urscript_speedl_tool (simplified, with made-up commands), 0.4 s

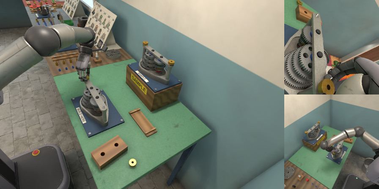R -228 495 647, 0 100 0, -16 0 -99, 22, tips 12 21 104, 20 55 105, 5 57 105, -9 36 47. Base. Camera 636, 7 67 74, 99 -10 0

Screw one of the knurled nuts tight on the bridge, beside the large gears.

speedl(in_tool([-0.001, 0.001, 0.000, -0.01, 0.01, 1.92]), a=5)
rq_move(232)
set_thumb([0.000, 0.000, 0.000])
set_index([0.000, 0.000, 0.000])
set_middle([0.000, 0.000, 0.000])
set_ring([0.000, 0.000, 0.000])
set_base([0.000, 0.000, 0.000])
